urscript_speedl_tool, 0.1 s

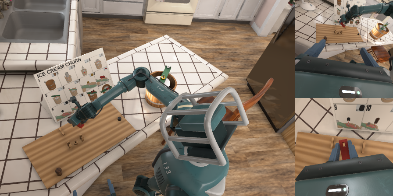R -249 1059 726, -50 82 29, 49 -1 87, 26. L -69 852 294, -27 45 85, 93 -10 35, 110. Base. Camera 1150, 11 75 65, 99 -15 0

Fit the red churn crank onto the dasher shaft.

speedl(in_tool([0.000, 0.000, 0.000, 0.00, 0.00, 0.00]), a=5) # right
rq_move(255) # right
speedl(in_tool([0.000, 0.000, 0.000, 0.00, 0.00, 0.00]), a=5) # left
rq_move(0) # left
set_base([-0.032, -0.041, 0.00])
